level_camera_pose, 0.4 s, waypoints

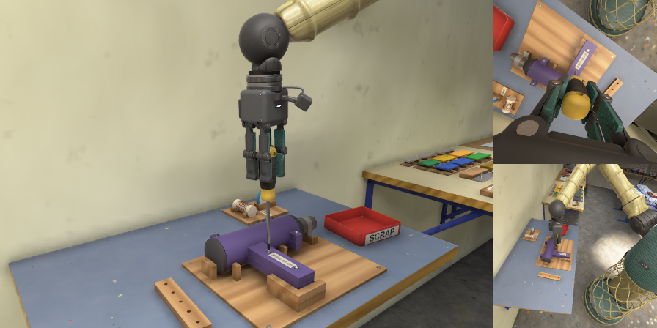R 39 186 683, 4 100 -1, -60 1 -80, 31. Base. Camera 411, 0 25 97, 100 -1 0
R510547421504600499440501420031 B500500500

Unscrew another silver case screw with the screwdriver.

R509546421503600499441501419022
